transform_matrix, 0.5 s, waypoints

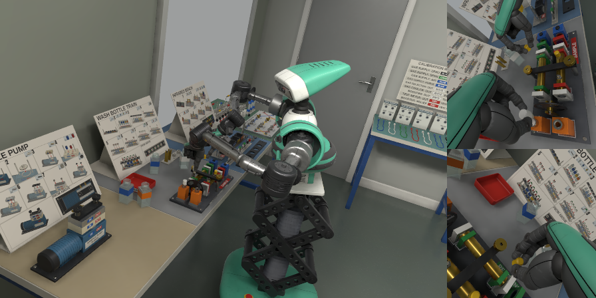R 421 53 145, 0 0 -100, 100 7 0, 4, tips 15 37 124, 23 56 125, 6 56 125, -10 41 56, -22 41 51. L 432 242 181, 1 0 -100, -25 97 0, 4, tips 15 -33 123, 16 -59 125, 7 -45 63, -10 -43 55, -22 -42 51. Base. Camera 255 1543 882, 5 -91 -42, -98 -14 17
right matrix: -0.066 0.998 0.000 0.421 0.998 0.066 -0.003 0.053 -0.003 -0.001 -1.000 0.145; gripper: 0.004; thumb: 0.015 0.037 0.124; index: 0.023 0.056 0.125; middle: 0.006 0.056 0.125; ring: -0.010 0.041 0.056; little: -0.022 0.041 0.051
left matrix: -0.967 -0.254 0.007 0.432 -0.254 0.967 0.003 0.242 -0.008 0.001 -1.000 0.181; gripper: 0.004; thumb: 0.015 -0.033 0.123; index: 0.016 -0.059 0.125; middle: 0.007 -0.045 0.063; ring: -0.010 -0.043 0.055; little: -0.022 -0.042 0.051
base: 0.000 0.000 0.000

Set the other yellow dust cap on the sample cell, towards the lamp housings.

right matrix: -0.237 0.971 0.001 0.377 0.971 0.237 0.003 0.140 0.002 0.002 -1.000 0.109; gripper: 0.000; thumb: 0.016 0.051 0.119; index: 0.022 0.049 0.122; middle: 0.005 0.049 0.121; ring: -0.010 0.043 0.055; little: -0.021 0.040 0.052
left matrix: -0.967 -0.254 0.008 0.432 -0.254 0.967 0.001 0.242 -0.008 -0.001 -1.000 0.180; gripper: 0.000; thumb: 0.016 -0.047 0.119; index: 0.018 -0.045 0.120; ring: -0.010 -0.044 0.055; little: -0.021 -0.041 0.051
base: 0.000 0.001 0.000
